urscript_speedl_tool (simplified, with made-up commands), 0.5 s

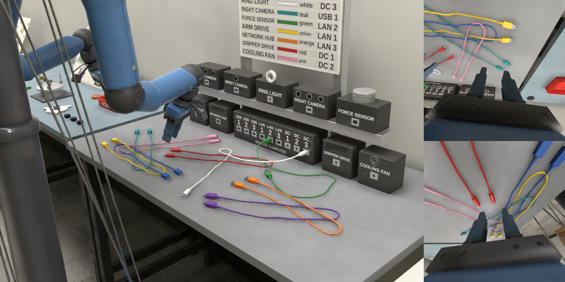R -165 574 1481, -37 91 16, -42 -1 -91, 34. L -363 479 1621, 29 94 18, -55 0 84, 34. Base. Camera 654, -2 38 93, 100 5 0

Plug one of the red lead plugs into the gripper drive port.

right: speedl(in_tool([-0.014, -0.006, 0.012, -0.04, -0.02, -0.11]), a=5)
right: rq_move(163)
left: speedl(in_tool([0.000, 0.000, 0.000, 0.00, 0.00, 0.00]), a=5)
left: rq_move(163)
set_base([0.000, 0.000, 0.000])
